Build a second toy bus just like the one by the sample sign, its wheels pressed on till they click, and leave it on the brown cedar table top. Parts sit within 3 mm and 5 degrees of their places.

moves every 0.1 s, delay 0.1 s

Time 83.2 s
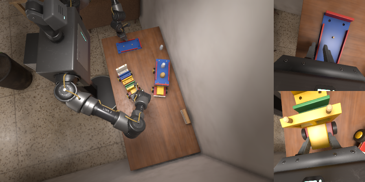C576 R496811324484594530587500549056e495708255 L474814455530595508526500403026e447710504

hold
hold
R500501500
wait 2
R500500500500500500500
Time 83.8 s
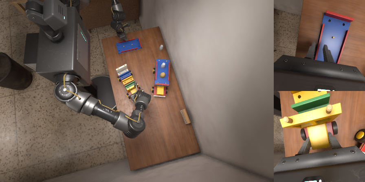C576 R496812324483594530587500549056e495709255 L474814455530595508526500403026e447710504

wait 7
R500500500500500500516 L504510501
L508520502
L508524502
L506519501500500499474
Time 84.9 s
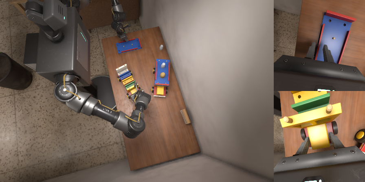C576 R496812324483594530587500549072e495709255 L476819456529595508526500403026e448713502

R500500499 L503511501
hold
L500500500
hold
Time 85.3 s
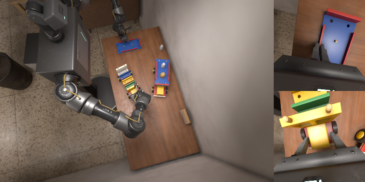C576 R496812324483594530587500549072e495709255 L477823456530595508526500403006e448715502

hold
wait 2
R502487496 L501487496500501501500
R505471491 L502471491500503501500
R508452485 L504454478501508501500e521476496
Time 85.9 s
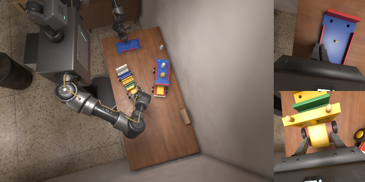C576 R497807322483594530587500549072e495705253 L477818455530595508524500403005e449713502

R508444478499502500500 L505444468502513501500e537469484
R505449469494514499500 L510438460503518502500
R500464462489528499500 L514438459504521503500
R494484458487541499500 L517441454504524503500
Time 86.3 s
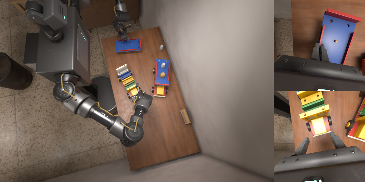C576 R499789312490596526594502533072e491692242 L481796441529596504503503400005e465700494

R490499459487548498500e485494479 L518446450503525502500
R488507460488552497500 L516454443502526502500
R489508462490553496500 L512461437501527502500e539463445
R490508464493554495500 L507470431500528502500
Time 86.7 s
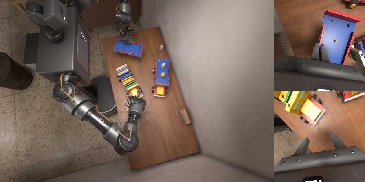C576 R495789296506599512595498467072e485691234 L487778421526596497469506405005e482685475

R490508465495554494500 L504478426499529502500
R489509466497554494500 L501488424498529501500
R489509467499554494492e491506491 L499494422497529500500
R489510467501554494500e490504490 L500500423495527500500
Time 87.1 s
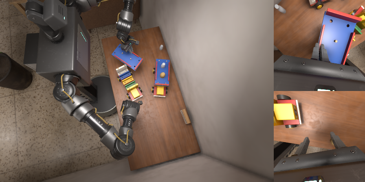C576 R491793283517598499550490414072e481694230 L488772392522597487436504424005e492681453

R488511466502554494500 L503503423495526500500
R487513465503554493500 L506512429495522499500e508521457
R486515464504553493500 L506520437495518499500e505525462
R485519461505552494500 L504527458496512499500
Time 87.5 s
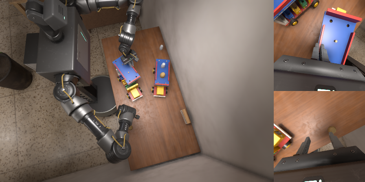C576 R487797270522597489480493402064e475697225 L490777364516596476415501447005e496688435

R486523462505548495500 L503528479
R491524471503534496500e472517483 L501519495
R496524481501519498500 L500509501499500500500
R499516491500507499500
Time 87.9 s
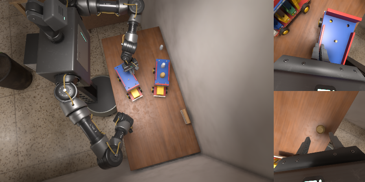C576 R483807258520597483436499423064e465703218 L490784358515595473413500451005e496696432

hold
R500501500
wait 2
L500500501
L501502501
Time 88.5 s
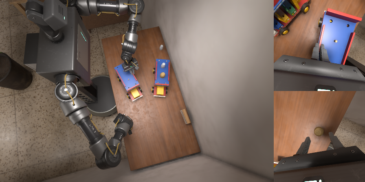C576 R483808257520597483435500424064e464703218 L490784359515595473413500451005e496696433

L500504500499500501500
L500504500
L500504501
L500504501
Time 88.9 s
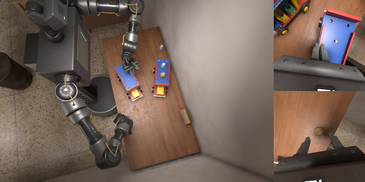C576 R483808257520597483435500424064e464703218 L491786359515595472413499451005e495698433

R500500500 L499505500
L499506500
L499505500
L500503500
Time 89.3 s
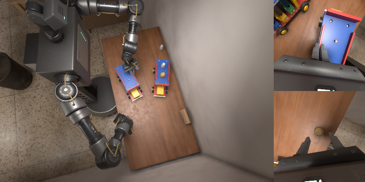C576 R483809257520597483435500424064e464704218 L490788359515595472413499451005e495700434

hold
hold
R502510499 L500500500500500500517
R505520498
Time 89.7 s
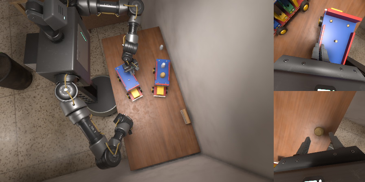C576 R483809257520597483435500424064e464704218 L490789359515595472413499451005e495700433

R507530496
R508532495
R506527495
R504518497501500499460
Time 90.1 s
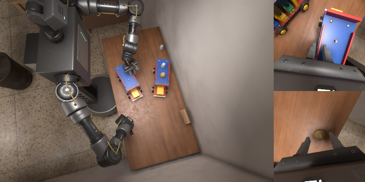C576 R486820255519597483435499424064e464710220 L491789359515595472413499451022e495700433

R502510499501500499460
R501504499500500500460
R500501500500500500460
R500500500500500500460
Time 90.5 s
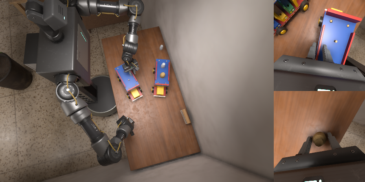C576 R487824255520597483435500424041e464712220 L490789359515595472413499451022e495700433

R500500500500500500490
R500500500500500500490
R500500500500500500490
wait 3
R500487503 L499488505
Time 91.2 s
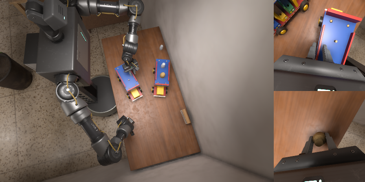C576 R487824255520597483435500424040e464712220 L490789359515595472413499451022e495700433

R500473507500498500500 L501477513500499499500
R500456518501494500500e506477497 L513478529501493499500
R501447527501490500500e512474500 L528490545503486499530
R507441533501487500500e519472506 L540501555504480498500
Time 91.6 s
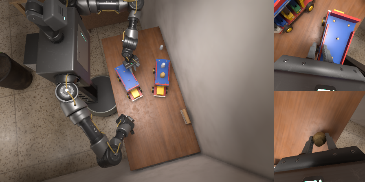C576 R486810260521597486441501420040e466704219 L495782368518595475417501444022e495693442

R514440535501485500500e523471510 L545507559504477497500
R521444536501483500500e528469516 L545510559503474497500
R526447538501482500500e531467521 L545510559502472496500
R525452545501481500500 L543511558500471495500
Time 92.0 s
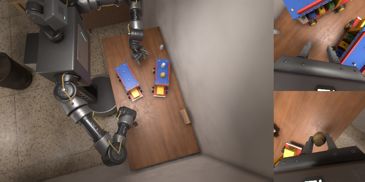C576 R493788274524597493459503409040e475693224 L512785391528595487440506420052e491693456

R521457554500481500500e544466542 L544513558499471495500
R514466562500482500500e549467555 L544516558498471495500
R508473567500483500500e548469565 L544518558497472494500
R502483569500483500500e544472575 L542523556496474494500
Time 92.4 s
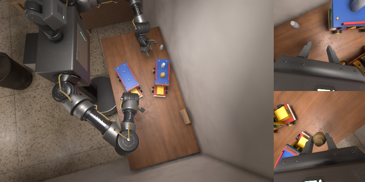C576 R499774296525597499482504402040e492681243 L529791413537593497475507403052e486697467

R497488570499483500500e538476579 L541524553495476494500
R492495570499484500500e531487581 L538528548495479495500
R487498570499484500500e524496580 L535529543495483496500
R482502569499485500500e517496584 L529528530497490497500
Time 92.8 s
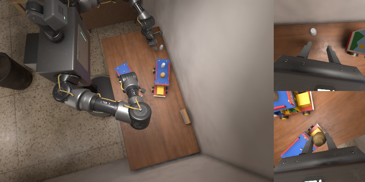C576 R497771323525597503504502400040e504674275 L543802432542591503504501400052e481705472

R478505566499485500500e509493587 L521523517499495498500
R474516558499486499500e503504581 L510516505
R473524546499488500500e499520565 L503505499500500499500
R476528525500493500500e499530541 L500500498
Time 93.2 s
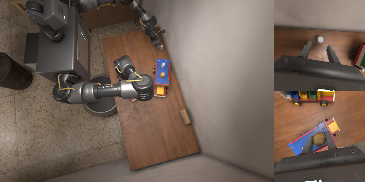C576 R488776346525597506522500403040e506676305 L549808437543590504508500400052e481710470

R484525506e500526519
R492516496501499500500
R497507496
hold
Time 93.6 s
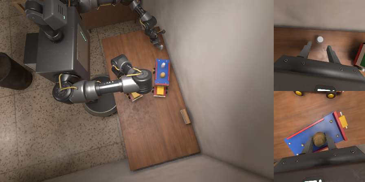C576 R483783347525597507525501403040e506683310 L549808437544590504508500400052e481710470

hold
hold
hold
hold
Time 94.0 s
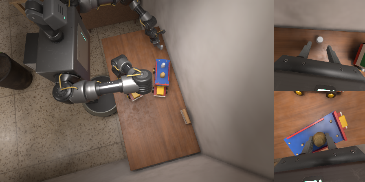C576 R483783347525597507525501403040e506683310 L549808437544590504508500400052e481710470

R500502499
R500504500
R500505500
R500504500
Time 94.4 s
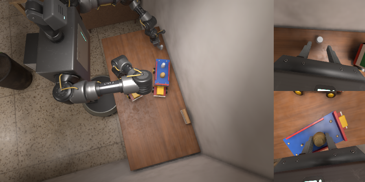C576 R483784347524597507525501403040e506684310 L549808437544590504508500400052e481710470

R500505500
R500506500
R500507500500500501500
R500506500
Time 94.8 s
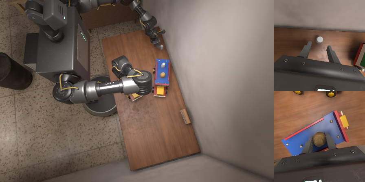C576 R484786347524597507525500403040e506687309 L549808437544590504508500400052e481710470

hold
R500502500
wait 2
R500500500
hold
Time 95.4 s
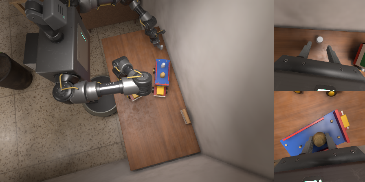C576 R484787347524597507525501403040e506688309 L549808437544590504508500400052e481710470

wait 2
R500500500500500500518 L504509500
R499500500 L509519501
L513529501
L515531501
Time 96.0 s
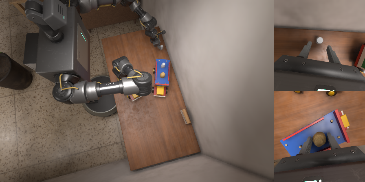C576 R483787347524597507525501403058e506688309 L551812437543590504508500400052e482714466

L513527501
R500500500 L509519500500500499460
L505510500500500499460
L502504500500500500460
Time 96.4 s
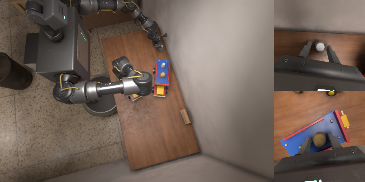C576 R484787347524597507525501403058e506688309 L556822437544590504508500400037e483720459

L500501500500500500463
hold
L500500500
hold
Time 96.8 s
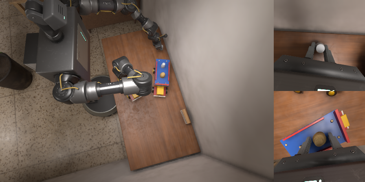C576 R483787347524597507525501403058e506688309 L556822437544590504508500400029e483721459

hold
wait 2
R497488499 L497487498
R495474499 L493473494501502500500
R498456499501502500500 L485456487503506501500
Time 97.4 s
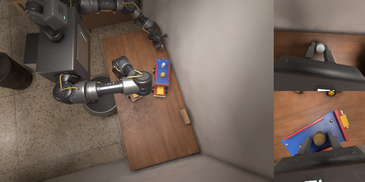C576 R483783347524597507525501403058e506684310 L555818436544590504507501400029e483717462

R505448497502505500500 L476447480505512502500
R522455485504510500500 L470441474506516503500
R537471471505513501500 L467441471507519504500e506453510
R547487462505516501500 L466443468507522505500
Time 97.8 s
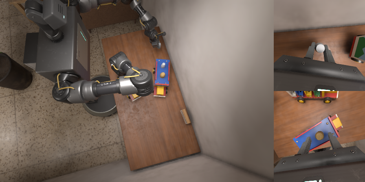C576 R489767343524597508514505401058e506668296 L544797428542591502488507401029e484701469

R549496462505515501500e493498428 L464447465507524506500
R540500470503512501500 L459453463506526506500
R529499481502508500500 L453458461504527505500
R514499491 L449466458502529505500
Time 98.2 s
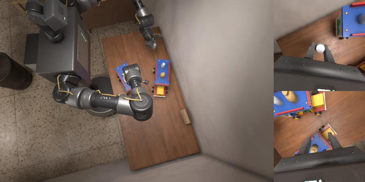C576 R506766330525597509497510401058e503668274 L527776412536593495452513413029e486687469

L446474455501529505500
R501500499 L445483451499530505500e508485483
L444490448497530505500
L442496447495530504500
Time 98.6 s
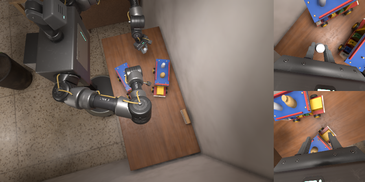C576 R507766329525596509497510401058e503668272 L506770393526595481422509438029e488680464

L441499447494529504500
L441502448492528503500
L442505448491526502500
L446513452491523501500
